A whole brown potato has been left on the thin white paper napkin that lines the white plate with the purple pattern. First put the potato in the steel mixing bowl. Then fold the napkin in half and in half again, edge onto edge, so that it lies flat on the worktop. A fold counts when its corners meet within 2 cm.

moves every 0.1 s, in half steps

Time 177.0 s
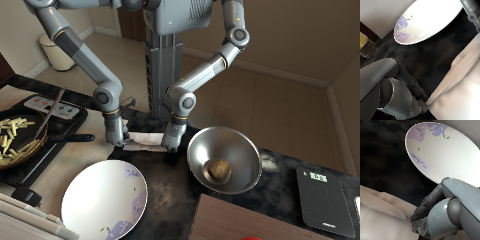C551 R458667357524593526488530405000t515539624i524550625m506544566r487542559e395562417 L502667351503599510530490595000t514461624i523453624m506456566r487458559e564596437

Rt502507498i499492497 Lt504492498i500505498
Rt502500500i500501500m500499502r500499503 Lt503499499i500497501m500500502r500501502
Rt502490500i502516502m500500506r500499505 Lt503510500i501484503m500500506r500501505
Rt502485500i502516500m500499508r500498507 Lt503516500i501482501m500500506r500502507
Rt501485500i502521500m500500506r500500506 Lt503517499i502476501m500500506r500500506
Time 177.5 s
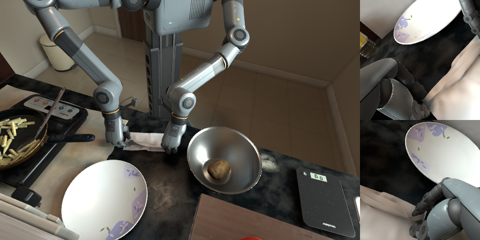C551 R458667357524593526488530405007t517529624i525561626m506544573r487540564e395562417 L502667351503599510530490595006t516471624i525441626m506456572r487460564e564596437

Rt500490500i501512499r500500504 Lt501510499i502483499m500500504r500500504
Rt500496500i501506500m500500501 Lt500504500i501492499
Rm500500501
hold
R500500500
R499496498496500500500 L496496498
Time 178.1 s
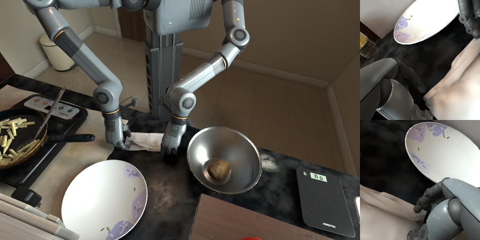C551 R458667357524593526488530405018t517522624i526570625m506544575r487540567e395562417 L502667351503599510530490595018t517478624i526430625m506456575r487460567e564596437

R499480494480502502500 L487482494e491480489
R499466491468502505500 L480468491498500501500e494466482
R503460493464500505500 L488460491489500502500e515466486
R504464495469498502500 L499466494484500505500e533474492
R503478498482498501500 L502482496489500504500
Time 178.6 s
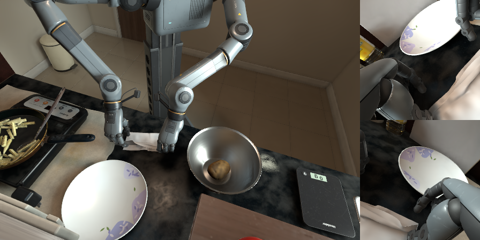C551 R458659354521598502487505401018t517522624i526570625m506544575r487540567e394556420 L499660348502600503530496595018t517478624i526430625m506456575r487460567e566589434

L502496499
hold
hold
hold
R496510516502502503500
